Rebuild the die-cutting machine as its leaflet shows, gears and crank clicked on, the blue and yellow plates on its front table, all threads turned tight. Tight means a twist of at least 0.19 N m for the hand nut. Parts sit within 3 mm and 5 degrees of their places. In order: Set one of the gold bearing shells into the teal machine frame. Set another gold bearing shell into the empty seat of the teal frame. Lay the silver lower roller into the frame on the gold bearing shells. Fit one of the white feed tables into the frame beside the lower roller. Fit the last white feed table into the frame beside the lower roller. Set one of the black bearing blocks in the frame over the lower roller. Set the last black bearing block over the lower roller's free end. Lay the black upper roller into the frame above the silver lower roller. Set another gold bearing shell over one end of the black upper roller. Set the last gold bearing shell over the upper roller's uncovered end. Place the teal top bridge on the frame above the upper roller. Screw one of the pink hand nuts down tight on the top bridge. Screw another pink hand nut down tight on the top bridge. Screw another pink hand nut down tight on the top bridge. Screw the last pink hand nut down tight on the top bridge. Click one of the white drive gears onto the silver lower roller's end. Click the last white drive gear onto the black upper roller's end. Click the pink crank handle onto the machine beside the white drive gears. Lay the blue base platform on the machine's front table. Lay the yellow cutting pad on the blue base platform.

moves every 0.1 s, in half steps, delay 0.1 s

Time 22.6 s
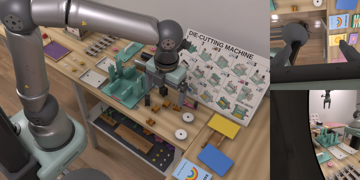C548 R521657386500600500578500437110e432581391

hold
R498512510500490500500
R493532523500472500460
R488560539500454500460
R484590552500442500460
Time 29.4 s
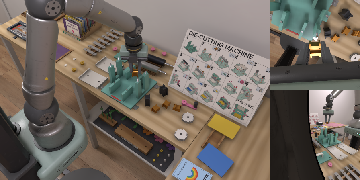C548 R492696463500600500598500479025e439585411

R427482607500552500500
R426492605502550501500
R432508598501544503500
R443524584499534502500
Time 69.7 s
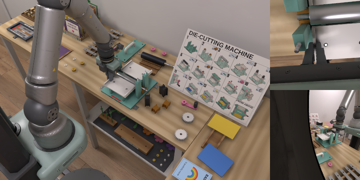C548 R463727475499600500578501438017e439593433

hold
hold
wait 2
R498474499
R500446500
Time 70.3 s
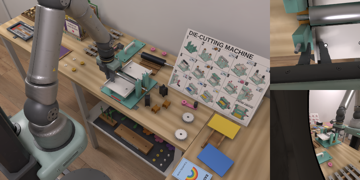C548 R463725475499600500578501438018e438592431

R501420498
R507406494500496500523
R535412477507484499500
R568430455512472499500
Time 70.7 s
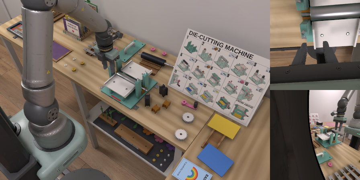C548 R467706473500600502582502442041e432585417

R588456440512466497500
R594476436513466495500
R598496433515466496500
R598512433514466493500
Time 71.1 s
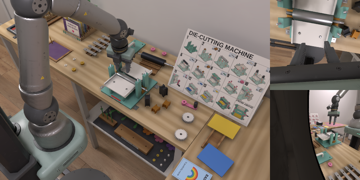C548 R487700459500599513594505465041e434583408

R593536438512466493500
R583558446512466493500
R565580460512470493500
R543592474511476492500
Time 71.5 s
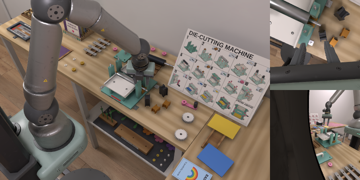C548 R505712447500597523599502489041e450588407

R522582491507486494500
R506560501502494496500
R498530504
R499510502500500500500
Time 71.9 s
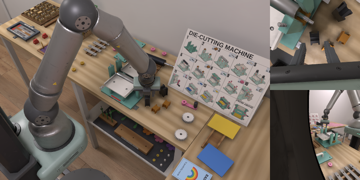C548 R508726446501597526600499496041e462594407

hold
hold
R501518507
R500538513
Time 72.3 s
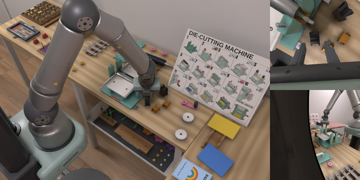C548 R508727447501597526600500496041e464595408

R502544514
R499536511
R500520504
hold
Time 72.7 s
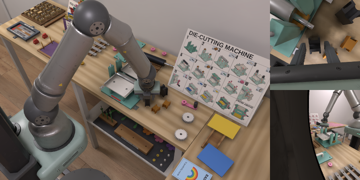C548 R508735449501597526600500496041e470600410

R500500500
R499500502500500500475
hold
hold
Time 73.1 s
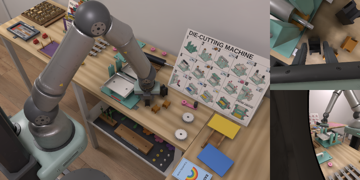C548 R508735449501597526600500496024e470600410

hold
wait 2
R501474498
R501444498
R498418499
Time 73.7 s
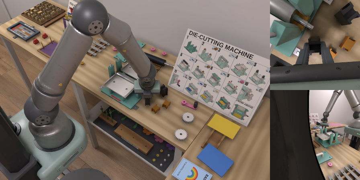C548 R508729449501597526600500496025e466596409

R499400502
R500388500
R496384503499502502500
R481390522499514502500
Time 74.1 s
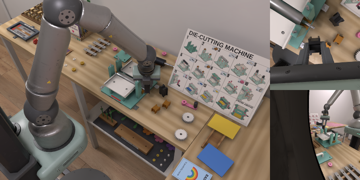C548 R508705449501597526600500495025e448586405

R460406543497528501500
R439436564498534499500
R426466578500536500500
R420488586499536502500
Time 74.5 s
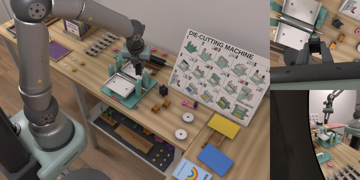C548 R495690462507597523596500472025e432582404

R419502588500536500500
R419514588502538501500
R419522583502536501500
R429530577503530499500
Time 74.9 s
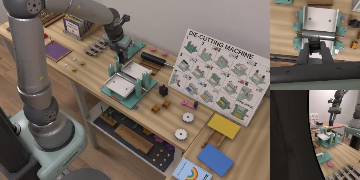C548 R477692482513597520585500447025e428582409

R440538562503524499500
R466544535502514501500
R490542511
R500526500
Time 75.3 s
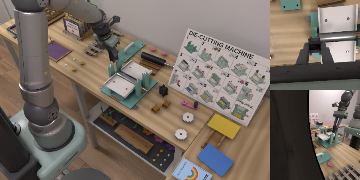C548 R469702490516597520578500438025e430584418

hold
hold
hold
R500502500
R502506501
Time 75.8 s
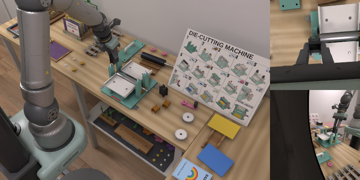C548 R469703490516597520578500438025e430585419

R502510501
R500512500500502500500
R500512500
R500510500
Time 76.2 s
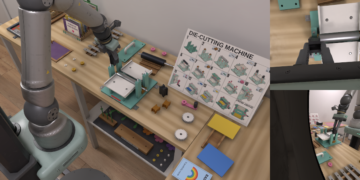C548 R469705490516597520578500437025e431585421

R500508500
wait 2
R500500500
hold
R500508500
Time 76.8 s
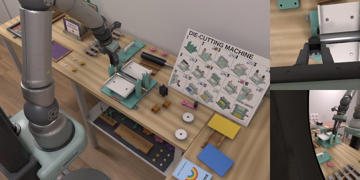C548 R469706490516597520578500437025e432586421

R500528500
R500546500501500498500
R500554500
R500554500
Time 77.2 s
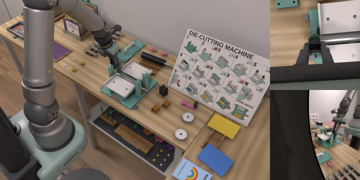C548 R469714490517597520578500437025e434588427

R500548500
R500534500500498500500
R500516500
R500504500
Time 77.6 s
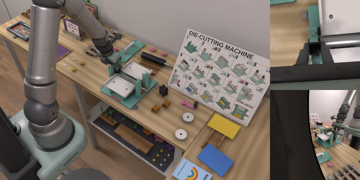C548 R469723490517597520578500438025e436592433

hold
hold
R500500500
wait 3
R500500500500500500510
R500500500500500500509
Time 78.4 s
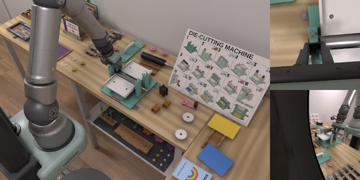C548 R469723490517597520578500438035e436592433

hold
hold
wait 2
R500474500
R503446499498498499500
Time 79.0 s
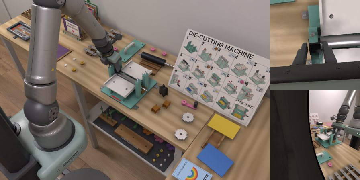C548 R469721491517597520578500438034e435591431

R515430492496488498500
R535428486492474498508
R567436470486458498500
R595452458483446499500
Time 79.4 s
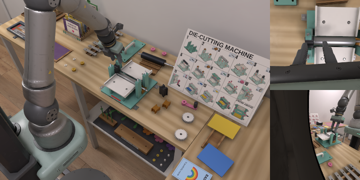C548 R477705487515597517589495454042e436586419

R609468452482440500500
R614482450482438500500
R614496450484436501500
R613510452486436502500
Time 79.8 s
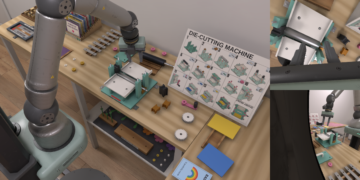C548 R502701476507599509600492501042e450589415

R609530452488438503500
R601550455488440503500
R581574463489446504500
R557592474491454505500
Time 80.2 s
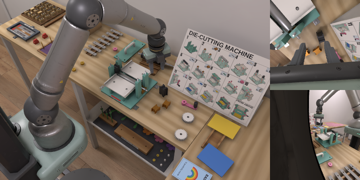C548 R524711466501600502590498545042e469600415

R531584486495472502500
R511564496498490499500
R500532500501498498500
R498510499
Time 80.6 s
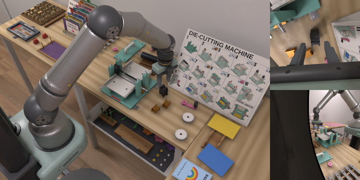C548 R528726464500600500583500556042e478608417

hold
hold
R501522503
R501542503
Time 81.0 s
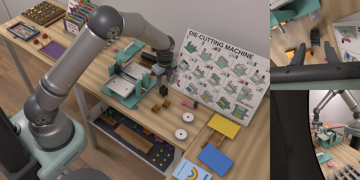C548 R528727464500600500583500556042e478609418

R501546503
R500536500
R501520498
hold
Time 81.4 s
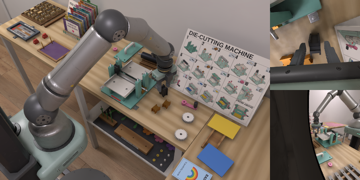C548 R528735464500600500583500556042e481613420

R500500500
R500500500500500500475
hold
hold
hold
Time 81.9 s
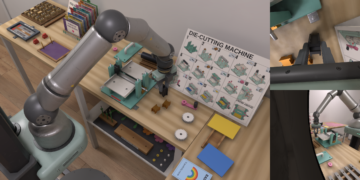C548 R528735464500600500583500556024e481613420

hold
hold
R500472500500502500490
R498440499500508500500
R494414499500528500500
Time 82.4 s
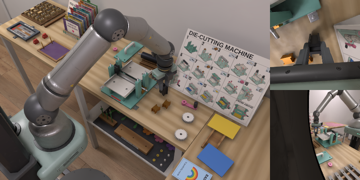C548 R528729464500600500585499553024e479609418

R488400501499550502500
R478396501499564502500
R469404501500570500500
R458416500500570500500
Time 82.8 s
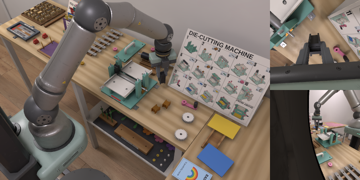C548 R524707464500600500599500510024e465598416

R447426499499570502500
R436440501499570502500
R429460500499568502500
R432494499500562500500
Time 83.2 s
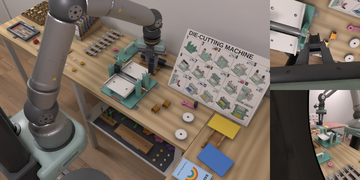C548 R510694464500600500591500458024e450589414

R445528499500550500500
R469546501499528502500
R491546500499510502500
R500528500
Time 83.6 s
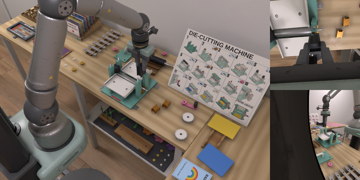C548 R502702464499600500578500437024e448589416

hold
R500500500
hold
R500502500
R502504501501500498500
R502508501500500496500
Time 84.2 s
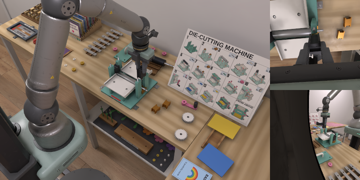C548 R502703464500600500578500437024e449589417

R500510500
R499510502
R500512500
R500510500
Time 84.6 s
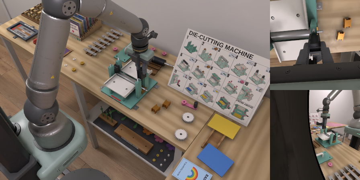C548 R502705464501600500578499437024e449590418

R500506500
R500502500
hold
hold
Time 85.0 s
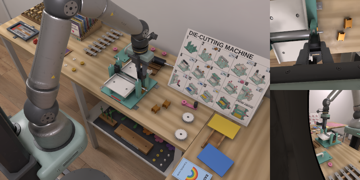C548 R502707464501600500578499437024e450590418

R500522500
R500544500
R500556500
R500554500
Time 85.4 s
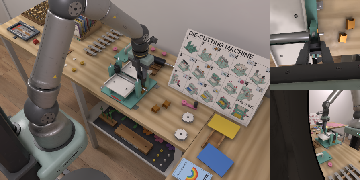C548 R502715464501600500578499437024e453593421

R500548500499500502500
R500540500
R500522500
hold
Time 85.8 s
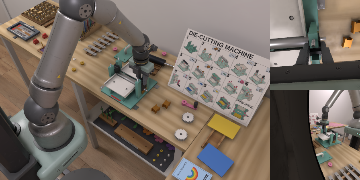C548 R502723464500600499578499437025e458596424

hold
R500502500500500500510
R500502500500500500509
hold
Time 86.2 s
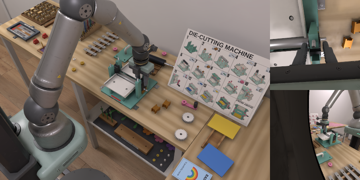C548 R502723464501600499578499438033e458596425

hold
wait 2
R500474500
R499444502500502500500
R502426510500514500500
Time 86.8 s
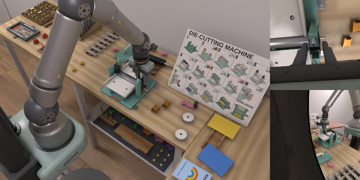C548 R502717464501600499578499437033e455594422

R506424525500530500517
R514442560500548500500
R518466593500562500500
R524496609500568500500
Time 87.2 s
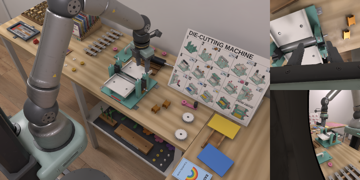C548 R505704477500600499552499414050e451594426

R524512609501568498500
R523526606503568499500
R523534606502570501500
R524542604500570500500
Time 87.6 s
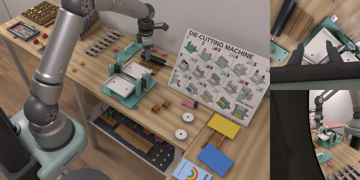C548 R510709500500600499501499400050e455607444

R522552603501568498500
R520562598503566499500
R519568586503560499500
R514566555501538498500
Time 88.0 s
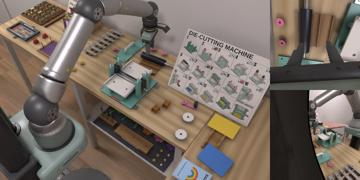C548 R515722522500600499453499412050e459627461

R506556525
R506532507503502499500
hold
R501500498
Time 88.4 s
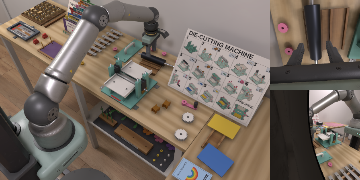C548 R516730525500600500447500415050e460634464

R501500498500500500500
R500500500
R500504500
R502524501500502500500
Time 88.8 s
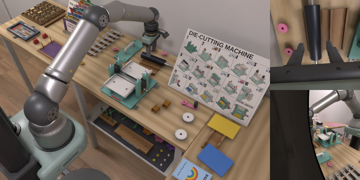C548 R516730525500600500447500415050e460634464

R504546502500504500500
R502552501
R500544500
R500526500
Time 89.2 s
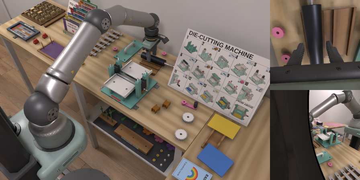C548 R516740526500600500446500416050e462640466

hold
hold
R500500500500500500479
hold
